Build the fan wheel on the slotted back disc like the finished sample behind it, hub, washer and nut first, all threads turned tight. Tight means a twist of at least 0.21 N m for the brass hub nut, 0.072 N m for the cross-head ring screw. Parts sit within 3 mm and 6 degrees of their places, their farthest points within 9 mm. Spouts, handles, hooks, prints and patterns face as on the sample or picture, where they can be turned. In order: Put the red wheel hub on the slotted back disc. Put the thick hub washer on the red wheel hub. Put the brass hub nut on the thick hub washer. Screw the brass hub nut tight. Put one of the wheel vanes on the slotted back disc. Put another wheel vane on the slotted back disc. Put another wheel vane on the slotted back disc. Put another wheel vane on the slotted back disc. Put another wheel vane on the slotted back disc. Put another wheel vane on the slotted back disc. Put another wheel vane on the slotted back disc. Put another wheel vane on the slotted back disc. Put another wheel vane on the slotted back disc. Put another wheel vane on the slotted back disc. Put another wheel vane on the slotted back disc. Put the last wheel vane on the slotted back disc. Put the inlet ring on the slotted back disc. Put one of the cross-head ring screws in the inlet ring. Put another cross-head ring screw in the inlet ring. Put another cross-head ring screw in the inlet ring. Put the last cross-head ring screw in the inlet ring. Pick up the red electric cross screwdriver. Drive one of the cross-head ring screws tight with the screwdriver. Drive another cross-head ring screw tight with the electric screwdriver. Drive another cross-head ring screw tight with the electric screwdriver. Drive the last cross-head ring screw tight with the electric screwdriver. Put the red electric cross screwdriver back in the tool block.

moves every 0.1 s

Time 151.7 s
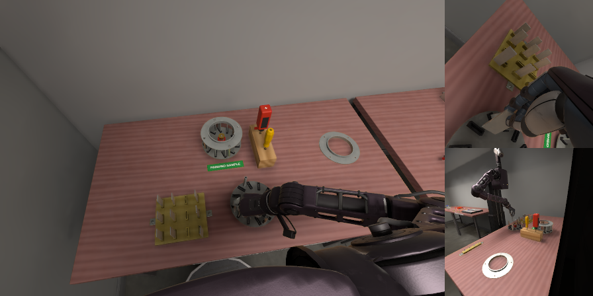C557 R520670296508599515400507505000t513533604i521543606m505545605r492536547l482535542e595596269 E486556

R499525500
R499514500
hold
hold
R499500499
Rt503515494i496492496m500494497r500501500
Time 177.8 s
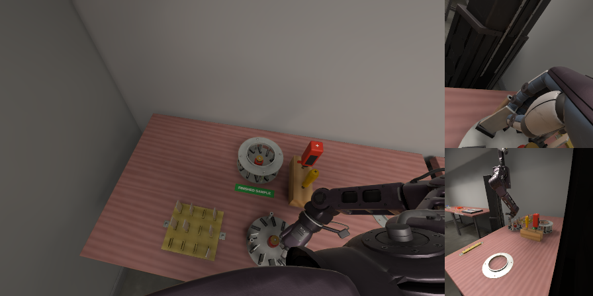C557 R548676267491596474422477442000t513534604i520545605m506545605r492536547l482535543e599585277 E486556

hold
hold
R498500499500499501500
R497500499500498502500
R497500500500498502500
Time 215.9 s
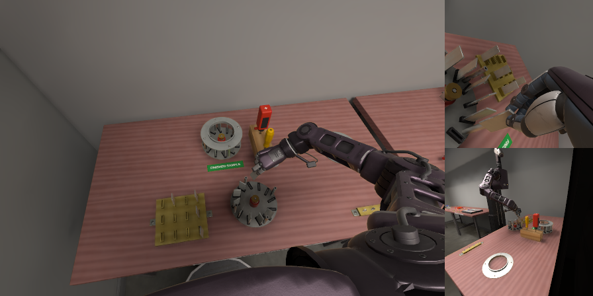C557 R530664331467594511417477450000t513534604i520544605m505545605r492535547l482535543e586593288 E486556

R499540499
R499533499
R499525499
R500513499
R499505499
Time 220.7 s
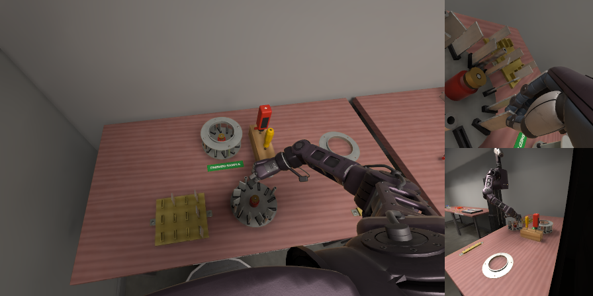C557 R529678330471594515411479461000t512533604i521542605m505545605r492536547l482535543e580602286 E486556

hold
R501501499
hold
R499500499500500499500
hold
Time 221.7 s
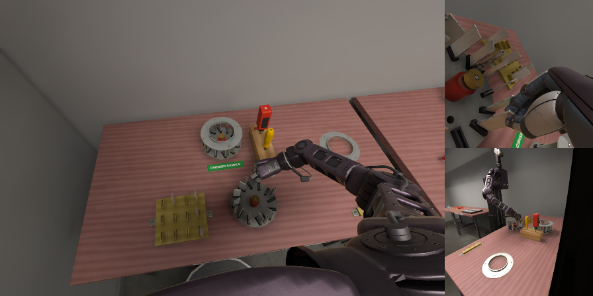C557 R530676330467593515412475460000t513533604i521542605m506545605r492536547l482535543e580602285 E486556

R499499502
R499499501
hold
R499499500499500500500
hold
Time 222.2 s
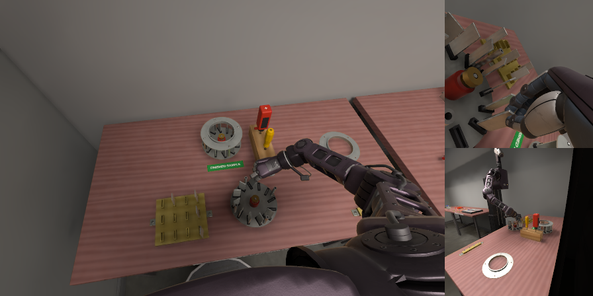C557 R530676331467593514412475460000t513533604i521542605m506545605r492536547l482535543e580602285 E486556

hold
hold
R499500498501501500500
R498500497501503501500
R498500497501504501500
R499501498
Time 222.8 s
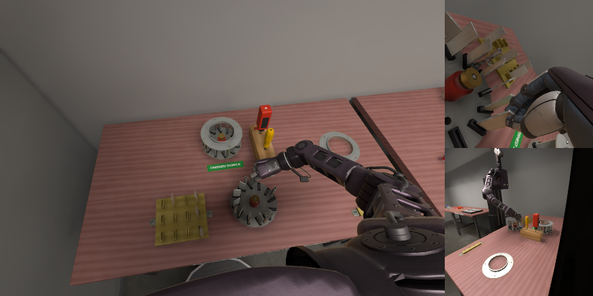C557 R530676330467593516411474463000t513533604i521542605m506545605r492536547l482535543e580603284 E486556

R499502499
R499503500
hold
R500502499
hold
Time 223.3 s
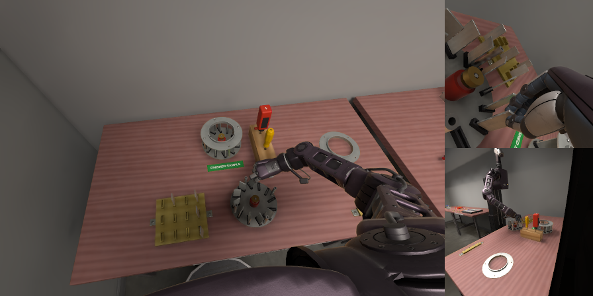C557 R530678330467593516411474464000t513533604i521542605m506545605r492536547l482535543e580603284 E486556

R500501497501500499500t504515495i497492497
R498501498500500496500
R495501499499501493500
R492501501498501491500
R492501502497500491500
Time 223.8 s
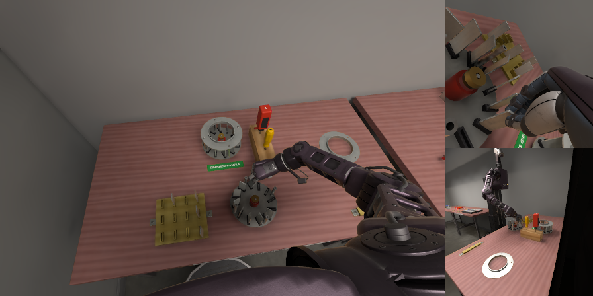C557 R529679330474595516409481464000t513533604i520543605m506545605r492536547l482535543e580602285 E486556

R492501502497499491500
R492502502497498492500
R493502502497497492500
R495502501498496494500
R500500499501501502500t504515494m500496498
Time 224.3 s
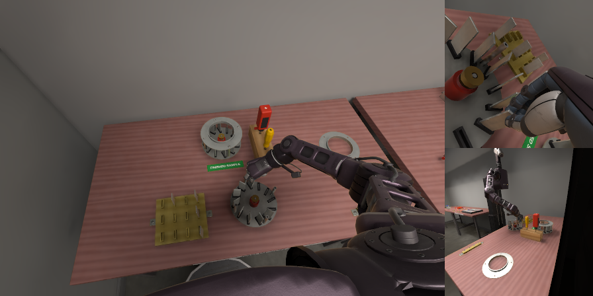C557 R526679331486598510408491462000t513533605i520543605m506544604r492536547l482535543e577601290 E486556

hold
hold
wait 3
R499499499t503513495i497492497m499497499
R498499499t502509497i498495498m499498499
Rt501503499i500498499m500499499
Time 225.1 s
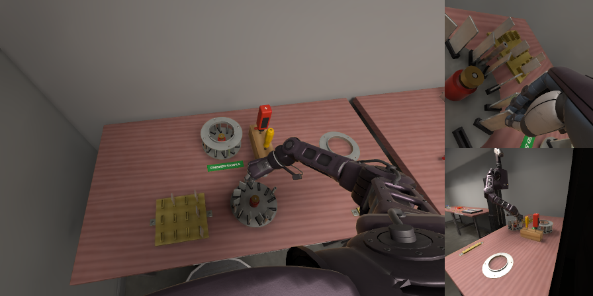C557 R527679331483598512408488463000t513533605i520543606m506545605r492536547l482535543e578601288 E486556

Rt500499500i501501500m500501500
Rt500497500i501503500m501503500
Rt500497500i500504500m500504500
hold
Rm500504501
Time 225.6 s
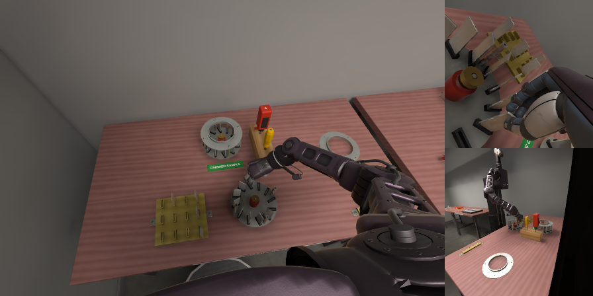C557 R526679331482598512408488463005t513529605i520547605m506546604r492536547l482535543e578601288 E486556

Rm501505501
hold
R500500499m501505502
Rm501505502
R501500498m501505502
R500499498
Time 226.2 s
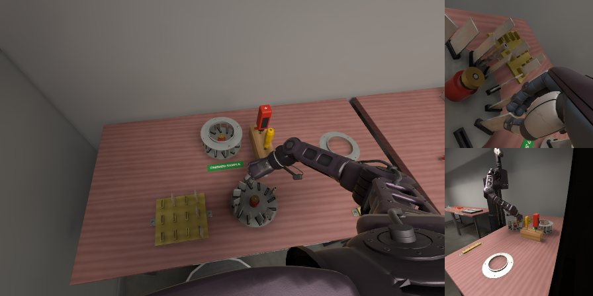C557 R527679330482598512408488463008t513529605i520548605m507552605r492536547l482535543e579601288 E486556

R500493499m500503501
R500484499t500496500i500506500m499503500r500500501l500499502
R498471499m499502500r500499503
R493464498m499501500r500497504l501498505
R477472495499502499500m499500500r500499505l500500503
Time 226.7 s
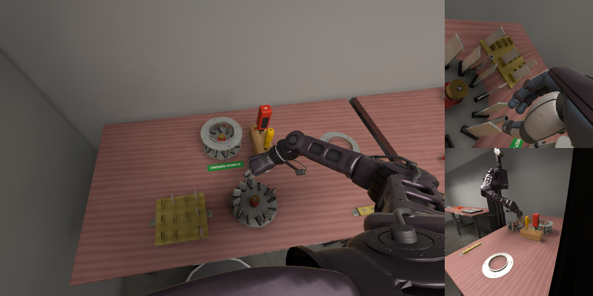C557 R526668330483598512408488464016t513525605i520553605m506555606r492534551l482534546e584597287 E486556

R461485492498504498500l500500503
R447496490497505497500t499499500r500500503l500500501e483505513
R441498490497505497500l500500501e476507516
R439500490496505498500i499500500r500500502l500500501e471509517
R440500489496506498500
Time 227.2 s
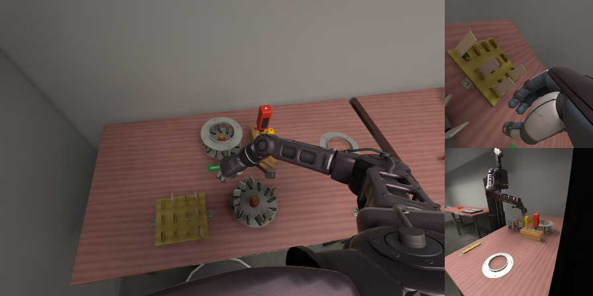C557 R501667325488599508405491472017t512524605i520554605m506555606r492534555l482534549e577598293 E486556

R441501489497506497500l501499502
R440500488497506497500
R439500489497505497500l500499501
R440500489497505497500
R441500489497506497500
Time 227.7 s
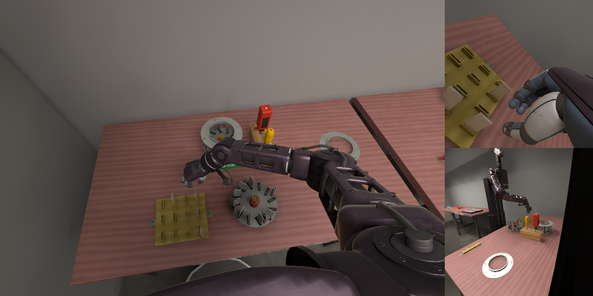C557 R473667321494600504402494481017t512524605i520554605m506555606r492534555l482533550e557604299 E486556

R443502488497506498500
R448508490498505498500
R455516492498504498500
R471521495
R487520497
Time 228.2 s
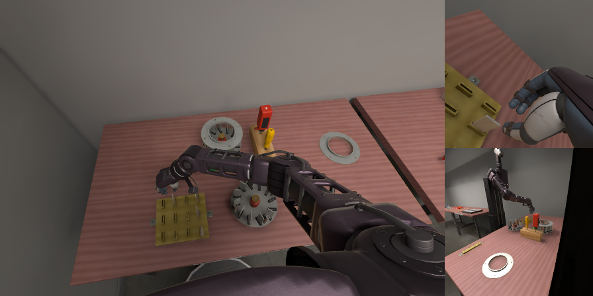C557 R453673317497600500401497487017t512524605i520554605m506555606r492534555l482533550e536608299 E486556

R497513499
R500505499
hold
hold
hold
R501506496500499498500
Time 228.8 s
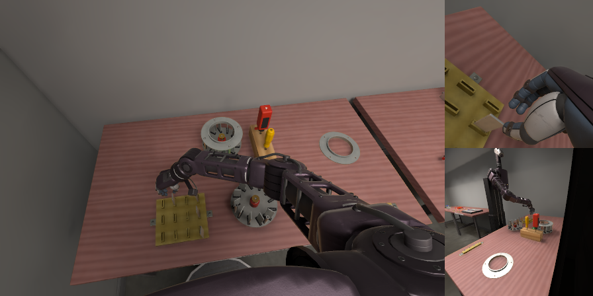C557 R452676317497600500401497488017t512524605i520554605m506555606r492534555l482533550e534609298 E486556

R502512494500498497500t500502500i500499500m500498500l501500500
R501518495500498497500t501506499i500497500m500497499l501500499
R500519498t500503500m500496500l501500500
R499514499t500505499i500497499m499497499
Rt500499500i500499500m499500500
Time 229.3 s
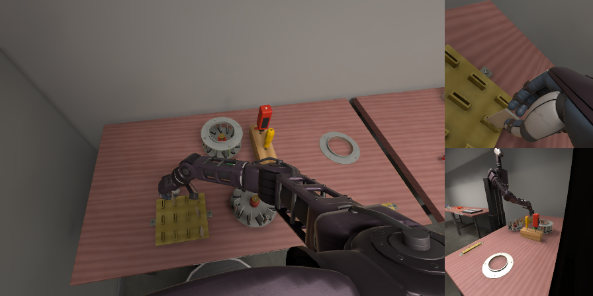C557 R453683316500600500401500485009t513528604i520551605m505551605r492534555l482533550e530611296 E486556

Rt500499500m499500500
Rt500503500i500496500m500496500
Ri500495500
Rt500504500i500495500m501495500
Rt500504500i500495500m500495500
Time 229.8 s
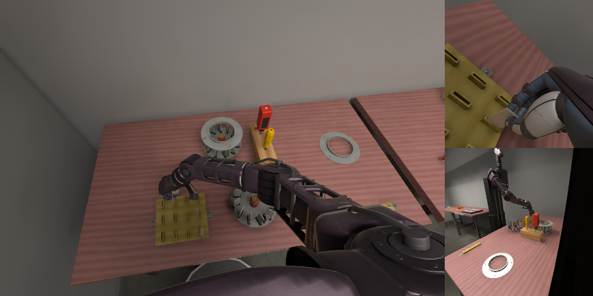C557 R453683316500600500401500486002t513532604i520546606m505547605r492534555l483533550e530611295 E486556

Ri500495500m500495500
R500500499t500503499i500498499m500499499
Rt501508497i499497498m500498498r500500499l500500498
Rt501514494i498494496m500496496r500500497
R499499499
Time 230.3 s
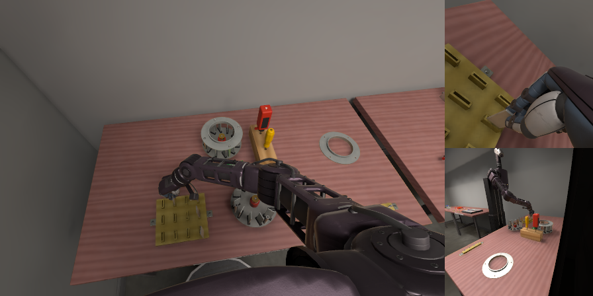C557 R453683316500600500401500486000t513532604i520544606m505544604r492534554l482533549e530611295 E486556

R499492499t502515495i498492497m499494498l501500498
R499482499i498492497r500500498
R500466499i498491497m499493498r500500498l501500498e515489514
R500453500r500500498l500500498e519483519
R500443500
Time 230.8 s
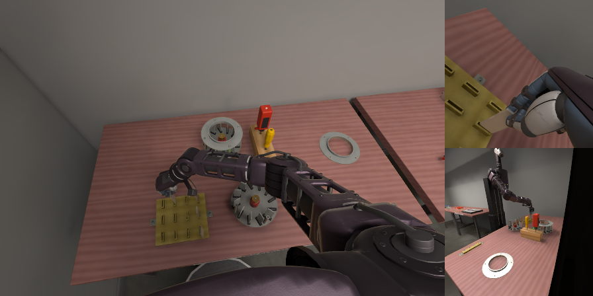C557 R453672315500600501401500486000t513533604i520544606m505544605r492534551l483533546e535607300 E486556

R500441499r500500498l500500498
R505442500
R514447502
R531461506498501499500r500501498l500501499
R545477509497503498500
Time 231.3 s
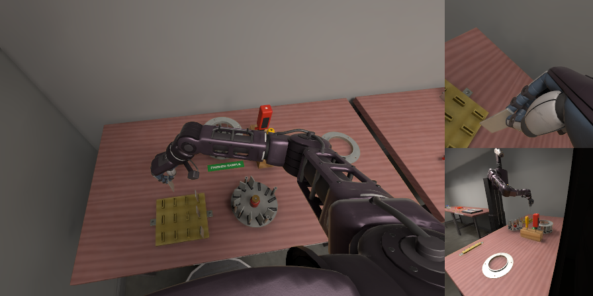C557 R459646317500600500401500486000t513533604i520544606m505544605r492534549l482533544e546598307 E486556

R554491511496504498500
R558497512496504498500
R558500512496503498500r499501499l500501499
R557500512497503498500
R556500513497504497500
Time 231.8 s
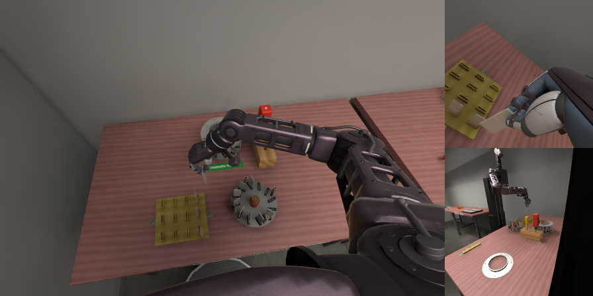C557 R486644322503600494400502492000t513533604i520544606m505544605r492535547l482535543e568593303 E486556

R557500513496504497500
R557500512496504498500
R557500512497503498500e533482485
R558500512497503498500e530481486
R557502512497503497500
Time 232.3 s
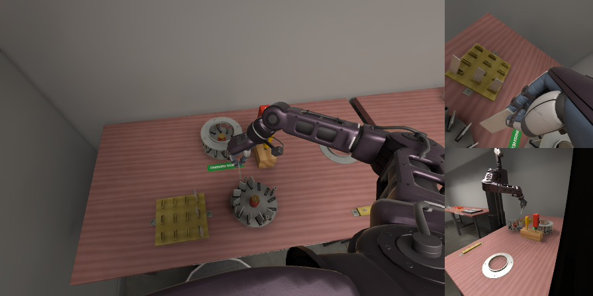C557 R514644328505599489400505498000t513533604i520544606m505544605r491535547l482535543e585585296 E486556

R551509511497504498500
R542518509497503498500
R528528506
R515536503
R505540501
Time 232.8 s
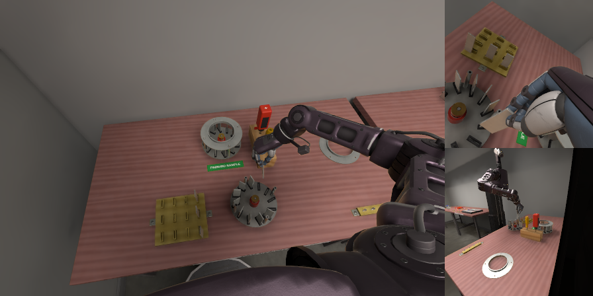C557 R532653332507599484400507502000t513533604i520544606m505544605r491535547l482535543e588585292 E486556

R501542500
R499541499
R499540499
R499533499
R499525499
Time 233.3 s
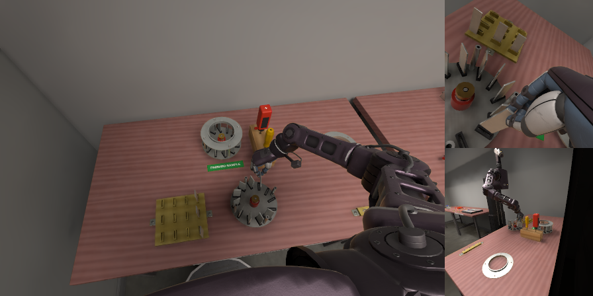C557 R533673332507598484400507501000t513533604i520544606m505544605r491535547l482535543e581595292 E486556

R499513500
hold
hold
R499499499
hold
R498499499502500499500
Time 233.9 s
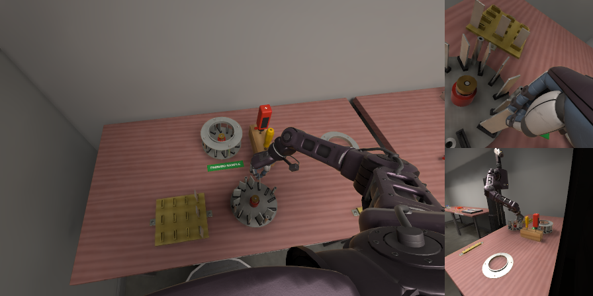C557 R533676333507599484400508501000t513533604i520544606m505544605r491535547l482535543e579597292 E486556

R497499499504500499500
R496499498504500499500
R498500498
R498501499
R499503500
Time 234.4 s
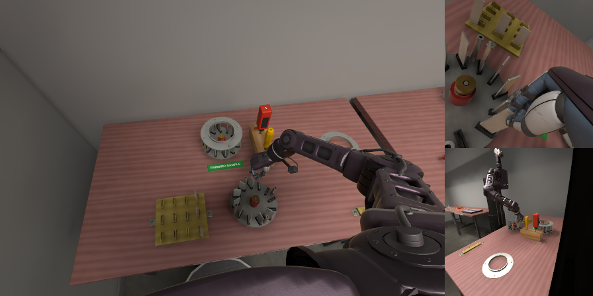C557 R532677333508599488400509502000t513533604i520544606m505544605r491535547l482535543e580597291 E486556

hold
R499502500
R499501500
R500501501501500501500
R501501500502500503500
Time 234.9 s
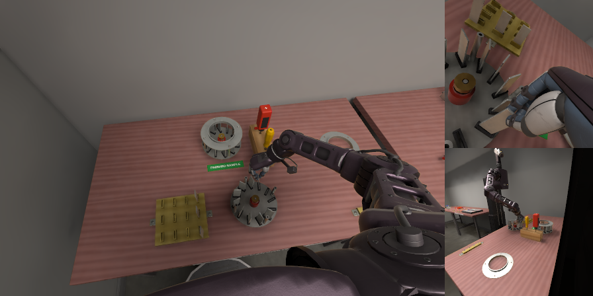C557 R532678333508599489400508502000t513533604i520544606m505544605r491535547l482535543e579598291 E486556

R503501497504500505500
R504501495506501506500
R505501494508500507500
R504502494508499506500e510499489
R504502494507498506500
